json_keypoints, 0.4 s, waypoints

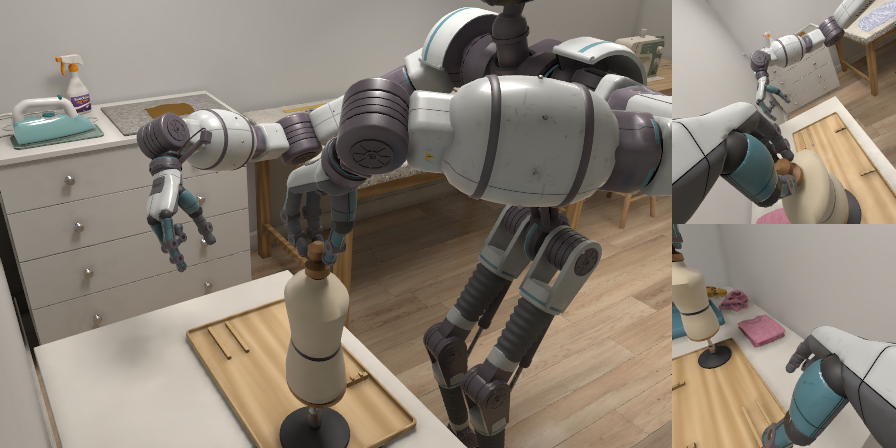R 787 -38 207, -35 35 -87, 70 71 0, 60, tips 21 3 153, 22 112 154, 9 55 93. L 674 332 390, 1 -1 -100, -27 96 -1, 20, tips 22 -38 153, 34 -78 155, 8 -80 154. Camera 976 1015 833, -38 -79 -48, -91 42 3
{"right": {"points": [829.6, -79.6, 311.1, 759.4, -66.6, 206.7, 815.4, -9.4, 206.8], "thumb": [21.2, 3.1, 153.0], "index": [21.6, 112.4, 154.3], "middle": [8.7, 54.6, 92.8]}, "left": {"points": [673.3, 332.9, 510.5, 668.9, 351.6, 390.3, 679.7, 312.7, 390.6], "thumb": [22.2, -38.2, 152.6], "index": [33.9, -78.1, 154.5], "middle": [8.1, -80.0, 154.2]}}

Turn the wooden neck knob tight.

{"right": {"points": [830.2, -80.8, 309.9, 759.4, -67.1, 205.9, 815.9, -9.4, 206.3], "thumb": [20.6, 3.0, 153.1], "middle": [8.7, 54.0, 92.3]}, "left": {"points": [675.5, 332.0, 510.4, 683.4, 341.9, 390.4, 667.9, 320.8, 390.5], "thumb": [22.7, -52.1, 148.9], "index": [32.5, -69.9, 152.1], "middle": [8.6, -73.6, 152.1]}}
